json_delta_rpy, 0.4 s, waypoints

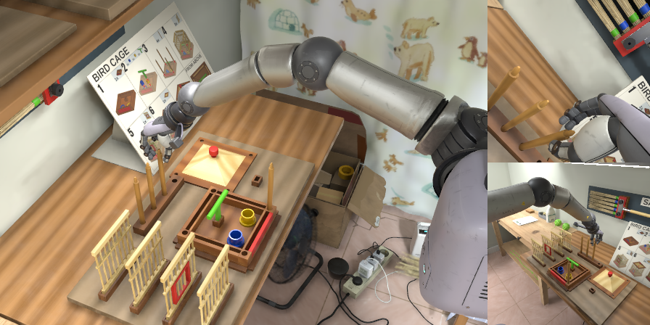R 668 -328 161, 0 0 -100, 98 -20 0, 24, tips 13 21 104, 19 57 105, 6 58 105, -8 33 55. Base. Camera 278 583 1019, 15 -73 -67, -98 -21 0

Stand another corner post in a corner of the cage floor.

{"arm": {"position": {"x": -0.2, "y": -0.1, "z": -17.4}, "rotation": {"roll": -0.1, "pitch": -0.3, "yaw": 0.0}, "thumb": {"thumb_x": 0.1, "thumb_y": -0.1, "thumb_z": 0.0}, "index": {"index_x": 0.0, "index_y": 0.2, "index_z": 0.0}, "ring": {"ring_x": 0.0, "ring_y": 0.0, "ring_z": 0.1}}, "base": {"forward": -0.2, "left": 0.0, "turn_left": 0.0}}
